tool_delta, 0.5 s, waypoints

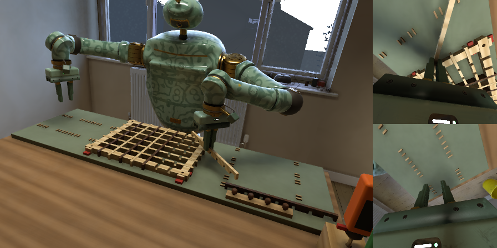R -467 326 946, 0 100 0, -67 0 -74, 30. L 104 377 711, 0 100 0, -91 0 -41, 7. Base. Camera 1231, 3 39 92, 100 -8 0

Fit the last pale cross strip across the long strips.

R500500500 L426552499500500565493 B500500500
